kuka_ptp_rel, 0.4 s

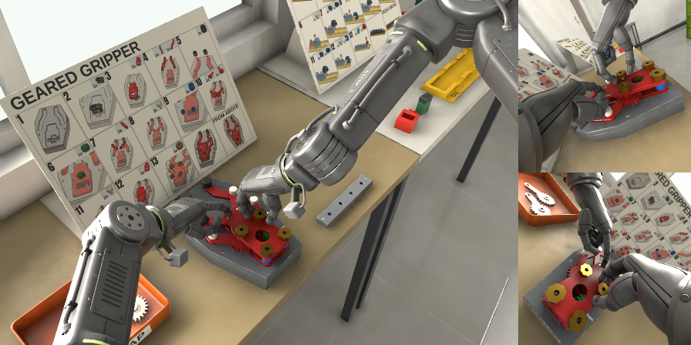R joints 115 33 -128 122 54 -56 95, 488 -90 78, -2 -1 -100, 99 14 -2, 25, tips 12 21 105, 20 59 105, 5 58 105, -8 34 55, -18 33 50. L joints 80 26 -95 73 132 -48 -49, 540 -16 53, -21 -27 -94, -21 95 -22, 0, tips 28 -65 79, 25 -93 101, 5 -34 54, -8 -31 49, -19 -31 46. Torso joints 606. Base. Camera 199 316 701, 40 -56 -72, -80 -59 1

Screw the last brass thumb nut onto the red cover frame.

R: PTP_REL {A1 -4.39, A2 6.05, A3 4.13, A4 -9.99, A5 42.21, A6 15.80, A7 -77.58}
L: PTP_REL {A1 0.07, A2 -0.01, A3 -0.01, A4 0.04, A5 -0.02, A6 -0.01, A7 0.09}
L: SET_index({index_x -0.3, index_y 0.2, index_z 0.8})
